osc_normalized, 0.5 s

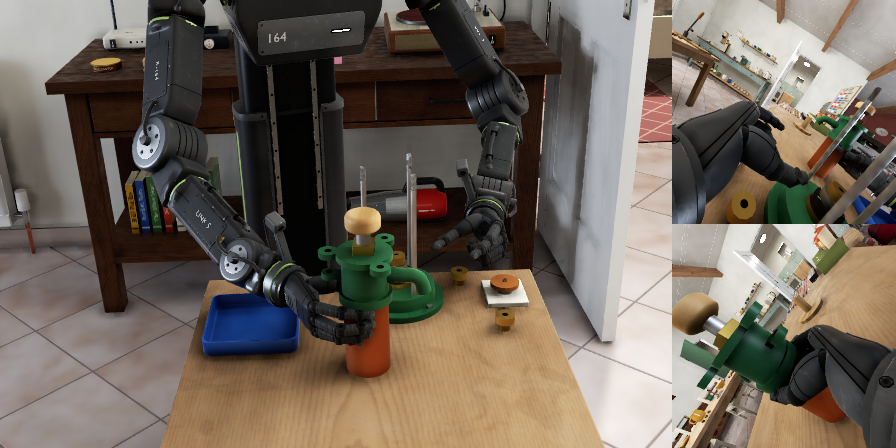R 690 -92 98, 42 91 4, 90 -42 -11, 49, tips 5 12 104, 16 72 107, 3 73 106, -10 76 102, -22 77 91. L 572 85 82, 40 -90 -16, -91 -37 -20, 44, tips 13 0 105, 13 -78 106, 5 -36 62, -8 -33 56, -18 -32 50. Base. Camera 1574 -374 649, -87 24 -43, 29 96 -4

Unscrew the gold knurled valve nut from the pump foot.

[0.002, 0.001, -0.001, 0.000, 0.000, 0.000, 0.16, 0.000, 0.000, 0.000, 0.000, 0.000, 0.000, 0.000, 0.000, 0.000, 0.000, 0.000, 0.000, 0.000, 0.000, 0.000, 0.015, 0.002, -0.008, 0.000, 0.000, 0.000, -0.10, 0.000, 0.000, 0.000, 0.000, 0.000, 0.000, 0.000, 0.000, 0.000, 0.000, 0.000, 0.000, 0.000, 0.000, 0.000, 0.000, 0.000, 0.000]
